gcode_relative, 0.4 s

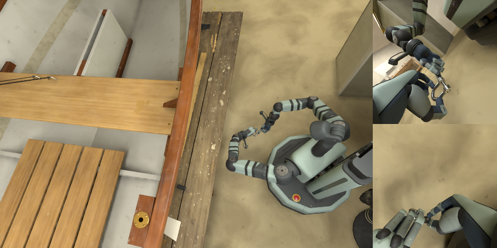R 427 33 131, 1 90 -44, -9 -44 -89, 0, tips 9 32 103, 18 43 106, 6 38 53, -9 36 47. L 456 60 112, 1 -42 -91, 1 91 -42, 13, tips 13 -21 91, 14 -57 92, 6 -37 53, -9 -36 46. Camera 6 592 1917, 43 -8 -90, -55 -81 -19

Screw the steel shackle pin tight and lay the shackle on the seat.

T1 G91 G1 X0.6 Y0.4 Z-0.3 A-2.4 B-20.9 C11.1 S6.8
T1 M100 (thumb) 2.8 -9.6 1.4
T1 M100 (index) -1.5 10.9 0.0
T1 M100 (middle) 0.0 -1.5 5.1
T1 M100 (ring) 0.0 -0.4 2.9
T2 G91 G1 X0.0 Y0.0 Z0.0 A0.0 B0.0 C0.0 S0.0
